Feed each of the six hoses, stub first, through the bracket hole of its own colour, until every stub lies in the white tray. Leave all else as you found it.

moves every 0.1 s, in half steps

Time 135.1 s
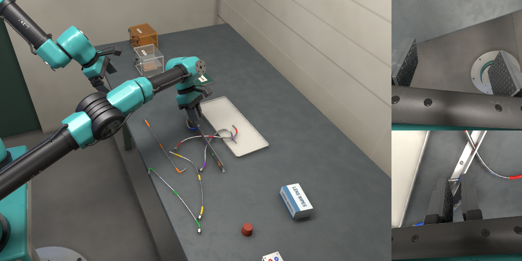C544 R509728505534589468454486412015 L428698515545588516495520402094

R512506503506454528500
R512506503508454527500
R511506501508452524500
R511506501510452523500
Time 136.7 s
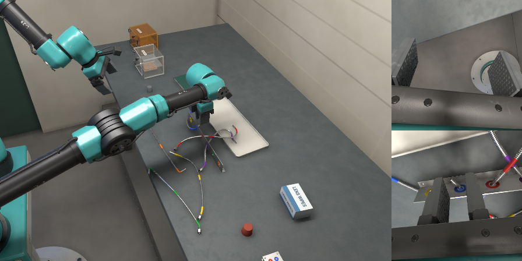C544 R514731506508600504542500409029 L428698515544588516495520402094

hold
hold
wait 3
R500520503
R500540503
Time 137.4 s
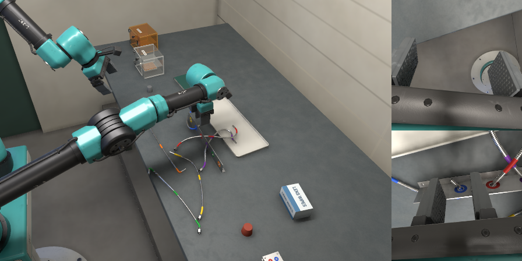C544 R514732506508600504542500409035 L428698515545588516495520402094

R500550503
R500544500
R498528501
R500508500
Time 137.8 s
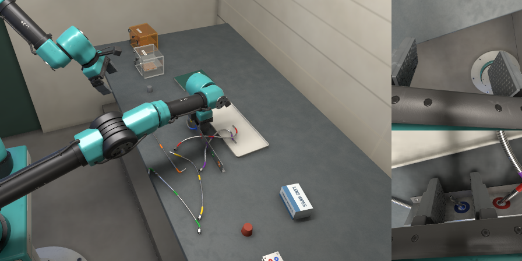C544 R514741506508600504542500409035 L428698515544588516495520402094

hold
hold
R500500500500500500466
hold
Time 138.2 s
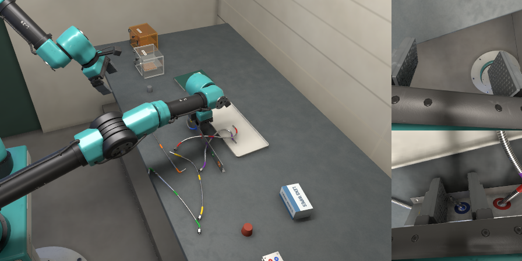C544 R514741506508600504542500409025 L428698515544588516495520402094

hold
hold
hold
hold
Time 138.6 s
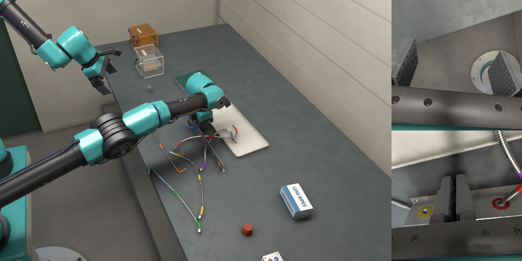C544 R514741506508600504542500409005 L428698515544588516495520402094

hold
hold
R499500506496482498500
R500500510495464496500
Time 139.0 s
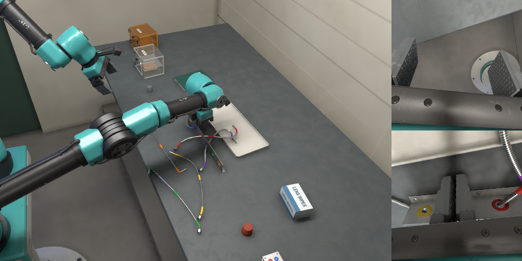C544 R514741507509600502551498414005 L428698515544588516495520402094

R501498512494458495500
R501500512495456496500
R501500512496454498500
R500498510499452498500
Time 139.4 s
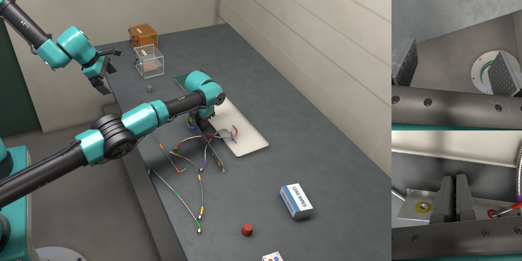C544 R514741509510599502576494436005 L428698515544588516495520402094

R497498510499452498500
R497498510499454498500
R499498508500458500500
R499496508500462500500
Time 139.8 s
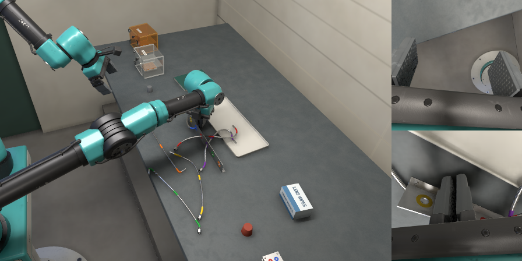C544 R513741512509599505593493464005 L428698515544588516495520402094

R500496507500470497500
R502496506499480496500
R505496504499492496500
R507498502498500494500
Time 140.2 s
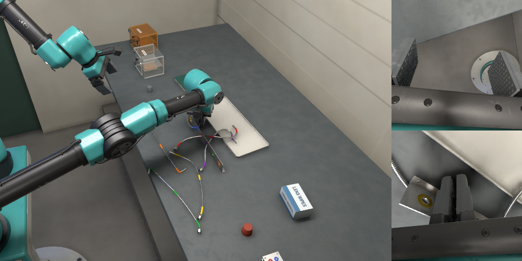C544 R513740513512599507596490475005 L428698515544588516495520402094

R507496502497502492500
R505498504497502492500
hold
hold
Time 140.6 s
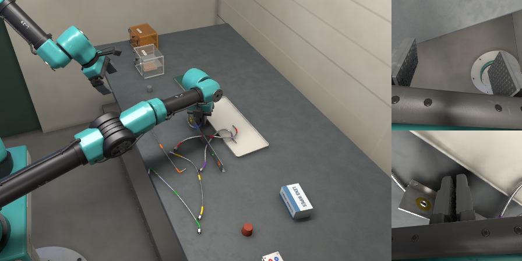C544 R514740514516599505596486474005 L428698515544588516495520402094

R503488500505504496500
R508476504508506491500
R520470510515510486500
R533474517523514480500
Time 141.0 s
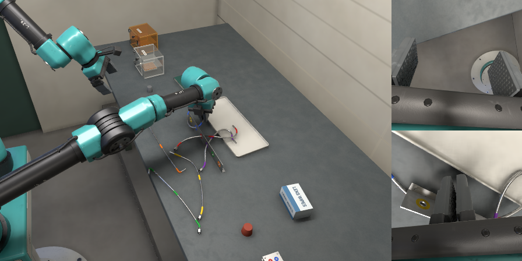C544 R517736515524596512592481467005 L428698515544588516495520402094

R547478525528516474500
R556482533531516474500
R559486538535516473500
R561486537537518472500
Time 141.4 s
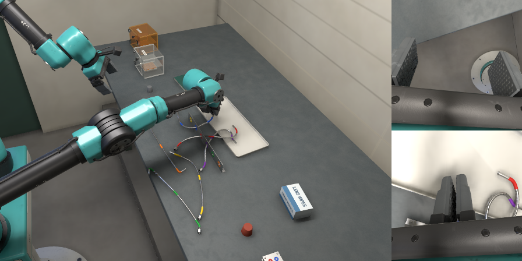C544 R529732522544585530583474450005 L428698515545588516495520402094

R560486535539518472500
R558490533541516474500
R559492531541514474500
R552502528537512476500
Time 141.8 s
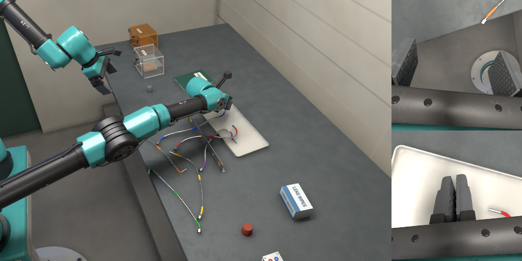C544 R541729529562564545572477434005 L428698515544588516495520402094

R532520519526508485500
R514536509512504493500
R507526502
R503510500502500499500
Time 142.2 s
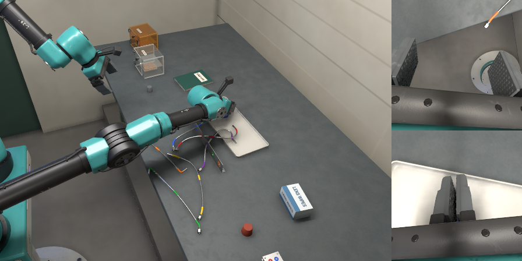C544 R545734531566556549569479431005 L428698515545588516495520402094

hold
hold
hold
R500502500500500500521
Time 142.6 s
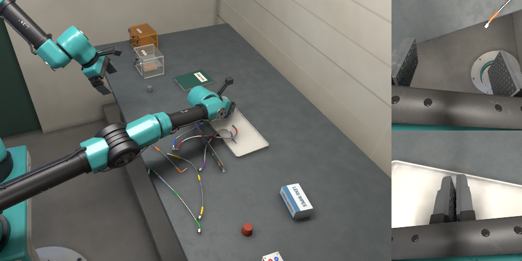C544 R545734531567556549569479431005 L428698515544588516495520402094

hold
hold
hold
hold
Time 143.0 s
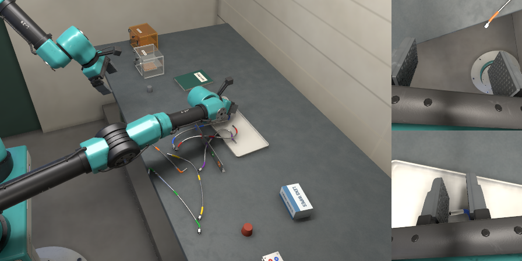C544 R545735531567556549569479430026 L428698515544588516495520402094

hold
hold
hold
hold
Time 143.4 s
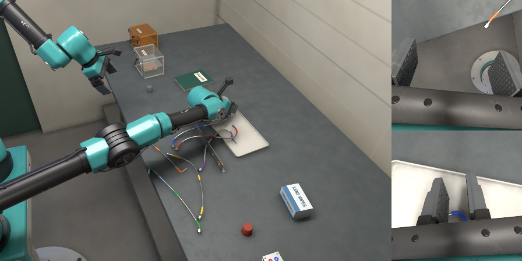C544 R545734531567556549569479430026 L428698515544588516495520402094

hold
R488456494500500500524
R477418483500502500500
R472416456500506503500
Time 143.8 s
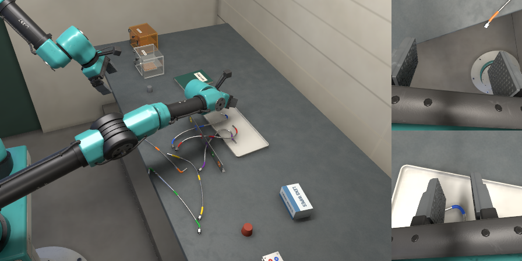C544 R541724528567556549568479430040 L428698515544588516495520402094

R468452431498508507500
R464466414499510508500
R462480404499510508500
R462486398499512508500
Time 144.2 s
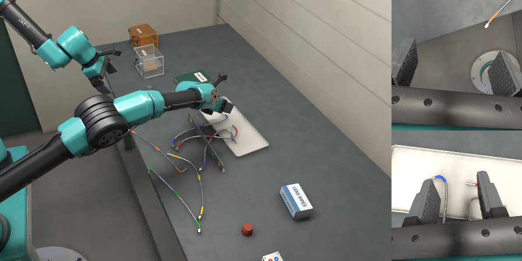C544 R534717509568559544564482425050 L428698515544588516495520402094

R461488396499514508500
R462488398499514508500
R465488398498514507500
R465486398498514507500
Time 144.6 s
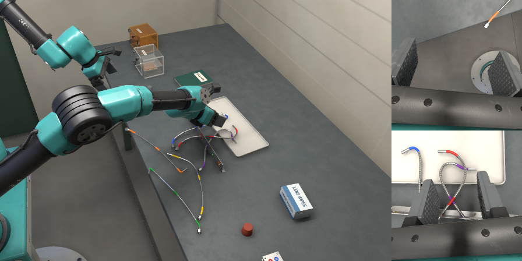C544 R526714487569563536556485419050 L428698515545588516495520402094

R463486400499514508500
R463488400499514508500
R462490398498514507500
R463488395499514506500
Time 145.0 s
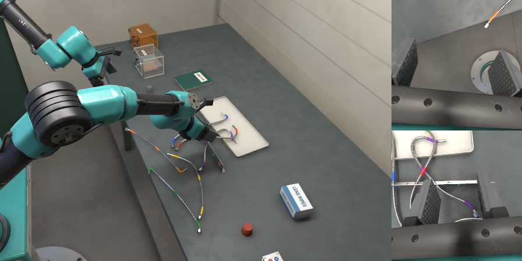C544 R518711465569566529549487414050 L428698515545588516495520402094

R464486397499514506500
R464486397499514506500
R464486397498514504500
R464488397498516504500
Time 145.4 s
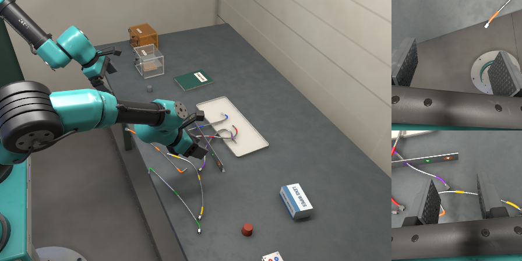C544 R510707443570568522540489409050 L428698515545588516495520402094

R464488397499516506500
R461486396499514506500
R462486398498514504500
R465488398500516503500
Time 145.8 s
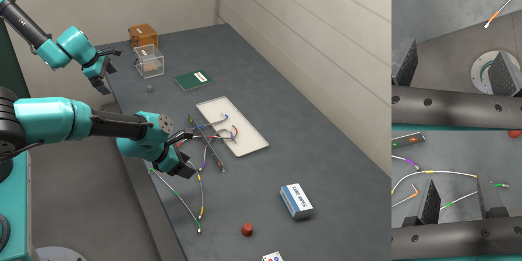C544 R501704421570570515530490405050 L428698515545588516495520402094

R465488398500516503500
R464486397500514503500
R462486398500514503500
R462486398498516501500
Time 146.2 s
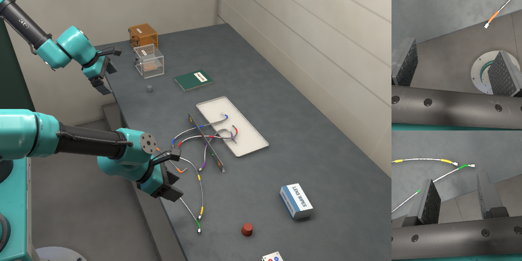C544 R493701398570571507520490403050 L428698515545588516495520402094

R462484398498516501500
R461484396498516501500
R463486400498514501500
R476492433498510501500
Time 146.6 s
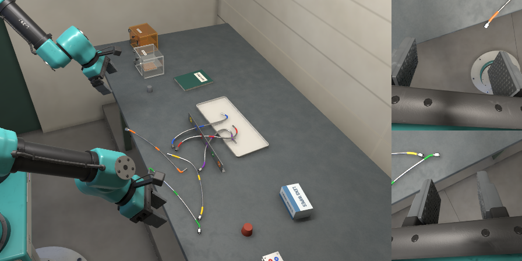C544 R485698377570571499510489401050 L428698515545588516495520402094

R492498476
hold
R500500500500500500500
hold
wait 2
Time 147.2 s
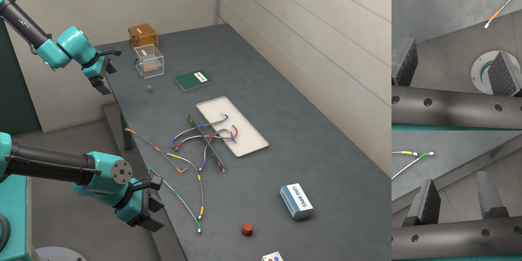C544 R485698375570571498509489401050 L428698515545588516495520402094

L502500499497498500500
L504500499494494499500
L508502497493492498500
L509502496490490497500
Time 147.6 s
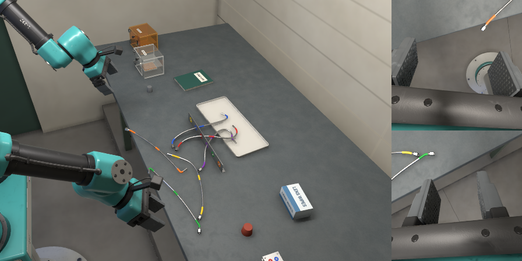C544 R485698376570571498509489401050 L429698514545588514500516401094

L512502496486486495500
L515500493482482496500
L517500492479480496500
L521500491478478494500
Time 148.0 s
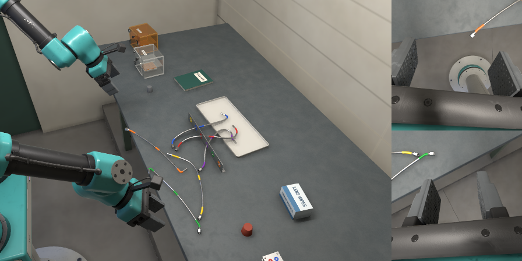C544 R485698376570571498509489401050 L433698513546588508514502401094

L523502490475474494500
L527502489472472493500
L530500490470468493500
L533500487465466494500
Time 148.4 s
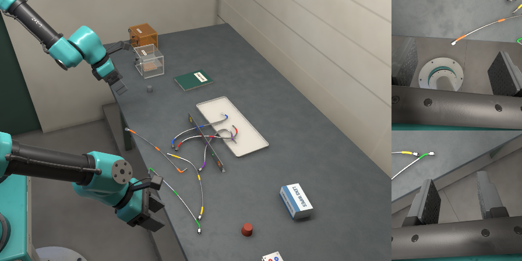C544 R485698376570571498509489401050 L439699510550587500535480409094

L536498485462464494500
L539496485461460492500
L541496488460458493500
L544496489455456494500
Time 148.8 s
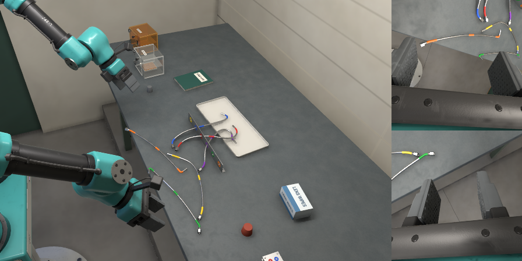C544 R485698376570571498509489401050 L448698507556583490558453434094

L547492486451454492500
L550490487450452493500
L554490489447450493500
L556490490444448493500
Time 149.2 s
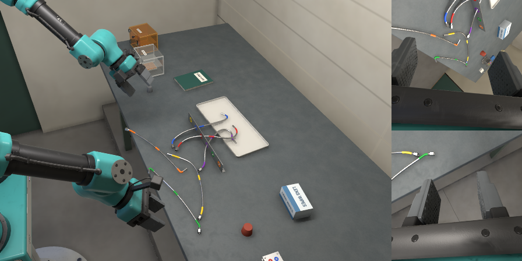C544 R485698376570571498509489401050 L459696505565574482572432483094

L558488493442446494500
L559488495440446493500
L560486497437444493500
L561484501434444493500
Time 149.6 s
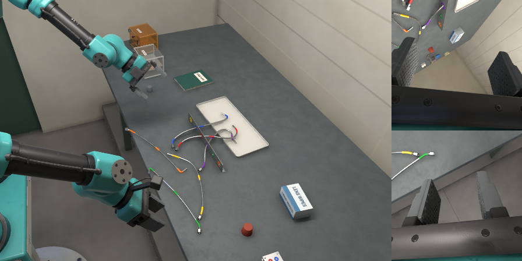C544 R485698376570571498509489401050 L472693504577561481562436544094

L561486504433444491500
L562488508429442489500
L559488511426442489500
L558490513423442488500
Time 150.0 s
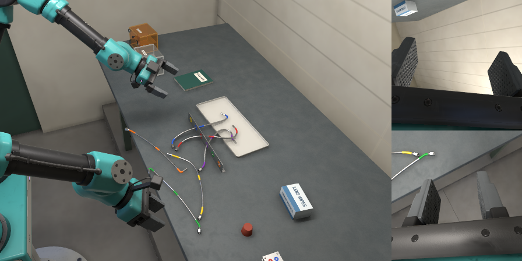C544 R485698376570571498509489401050 L486690506588546489527472592094

L555492516422442487500
L552496518423444486500
L549498521422444484500
L543502523421442482500
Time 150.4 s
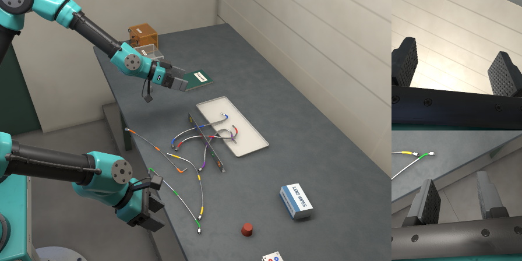C544 R485698376570571498509489401050 L497690510594533506484529594094

L538506524420442481500
L537512525419442479500
L531518524419442476500
L524522522421440472500
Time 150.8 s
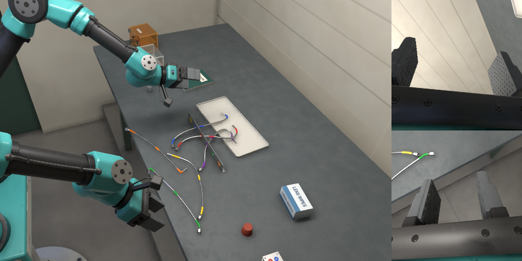C544 R485698376570571498509489401050 L504692515591528529461580546094

L519524518423440471500
L515530516425440471500
L510534513427440470500
L505538506429438469500
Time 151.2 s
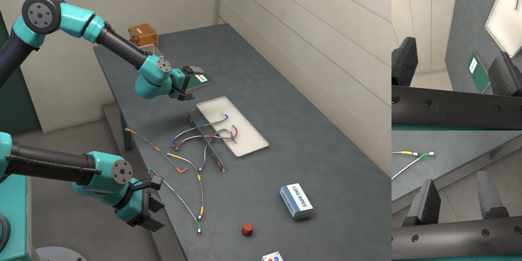C544 R485698376570571498509489401050 L507699519579533552475594478094

L501538502432436467500
L497540500436436466500
L494538495440436465500
L491536489446436466500
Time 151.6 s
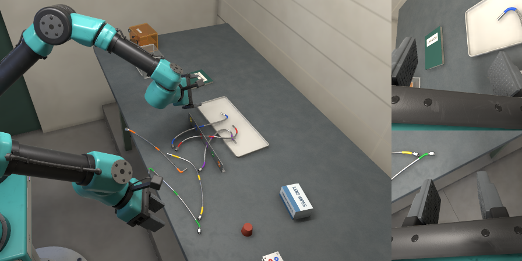C544 R485698376570571498509489401050 L506707518559544568521573435094

L489536483449434466500
L487534483452434466500
L486530478456436468500
L485526474461436469500
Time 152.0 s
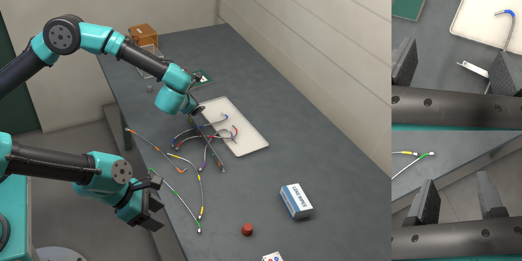C544 R485698376570571498509489401050 L503714513535557574568538438094

L486524468465436471500
L486520465469438473500
L485518464471438475500
L484516459473438478500
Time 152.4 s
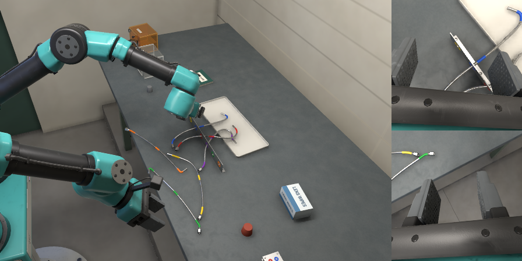C544 R485698376570571498509489401050 L500719506513570571596510473094

L486512458477442480500
L486512455478444481500
L486510458481446485500
L486508455483446488500
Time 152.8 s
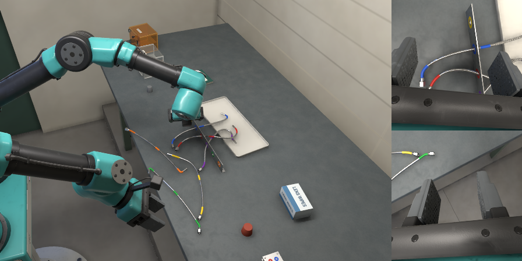C544 R485698376570571498509489401050 L497721496495579561599496515094

L488506454486448491500
L489502456487452493500
L490502457490454493500
L490498457491458494500
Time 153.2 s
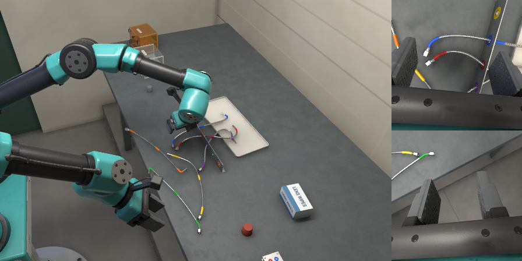C544 R485698376570571498509489401050 L495721486480585549587492549094

L490498457490460497500
L491496462492462499500
L492496463492466499500
L493496465494470499500
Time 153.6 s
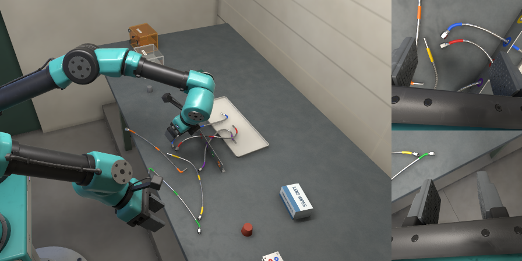C544 R485698376570571498509489401050 L493720478469588536570495571094

L494494469496472501500
L494494472496474501500
L493494475496478501500
L495494476497480502500
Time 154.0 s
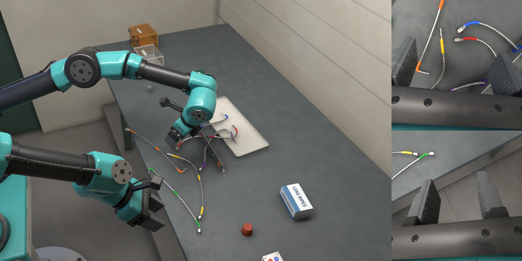C544 R485698376570571498509489401050 L491719472463589528556497583094

L497496480497482502500
L498496484497486502500
L497496487498490501500
L497496490498492501500
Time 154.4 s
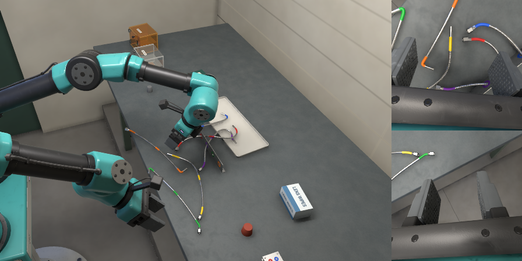C544 R485698376570571498509489401050 L491718468459589522547499588094

L498498494498494501500
L500498497
L500500497500498500500
hold
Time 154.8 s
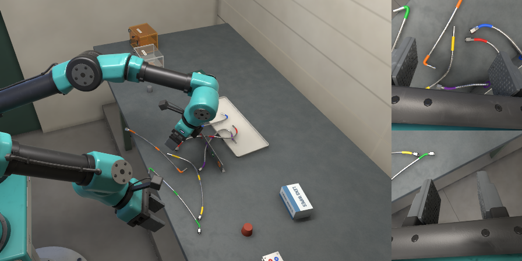C544 R485698376570571498509489401050 L491718467458588521545500589094

hold
hold
L500524500500500500466
L500548500
L500560500
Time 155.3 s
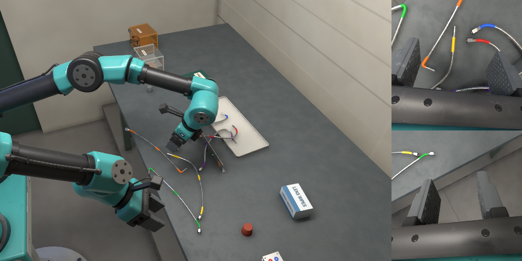C544 R485698376570571498509489401050 L491723467458588521545500589083

L500552500
L501534502
L501510502500500500500
L500500500
